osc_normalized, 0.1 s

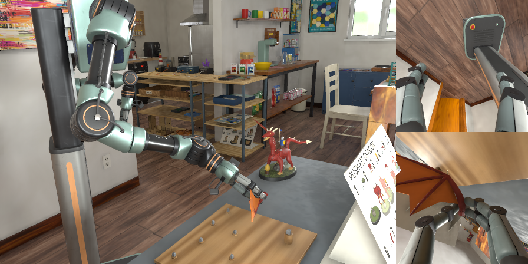R 392 -517 869, 60 -62 -51, 29 76 -59, 7, tips 0 -13 145, 12 11 146, -12 11 146. L 133 249 917, -23 -1 -97, -15 -99 5, 126, tips 0 75 145, 12 -74 147, -12 -74 147. Base. Camera -85 -1225 1323, 36 89 -29, 92 -38 -3

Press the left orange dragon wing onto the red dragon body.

[-0.015, 0.000, 0.002, -0.084, 0.057, 0.041, 1.00, 0.000, 0.000, 0.000, 0.000, 0.000, 0.000, 0.000, 0.000, 0.000, 0.000, 0.000, 0.000, 0.000, 0.000, 0.000, -1.00, 0.000, 0.000, 0.000, 0.000, 0.000, 0.000, 0.000, 0.000, 0.000, 0.000, 0.000, 0.000]
